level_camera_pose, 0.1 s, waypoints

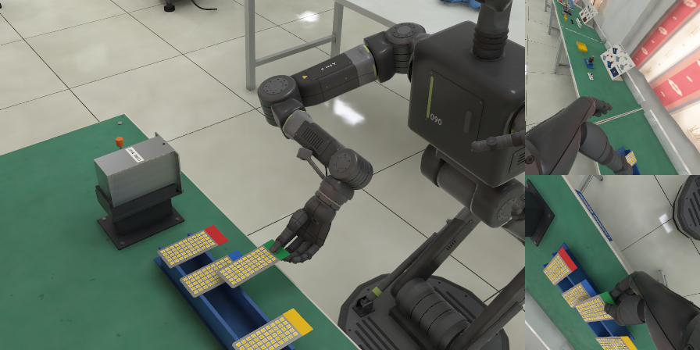R 28 872 878, -69 15 -71, -6 96 27, 0, tips 18 44 124, 22 55 125, 4 50 125, -12 46 121, -28 50 109. L 350 550 706, -90 39 -17, -29 -28 91, 96, tips 15 12 123, 21 -106 124, 4 -106 125, -13 -107 122, -28 -104 102. Base. Camera 963, 0 61 79, 100 0 0
R507718469431515429494596527000t500500500i500500500m500500500r500500500l500500500 L588638427410539483471472591096t500500500i500500500m500500500r500500500l500500500 B500500500

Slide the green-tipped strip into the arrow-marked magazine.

R503717484432515428493596527000t500530484i498482491m500491495r500498499 L588638426410539483470472591096
